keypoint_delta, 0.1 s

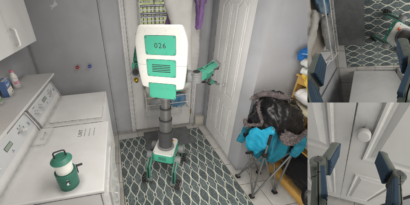R 756 964 2222, 89 37 26, 28 0 -96, 55. L 159 662 2188, 20 98 7, 34 0 -94, 98. Base. Camera 998, -2 48 88, 100 4 0

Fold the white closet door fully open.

R507502501500501500500502500 L500500500499500505502500496 B500500500
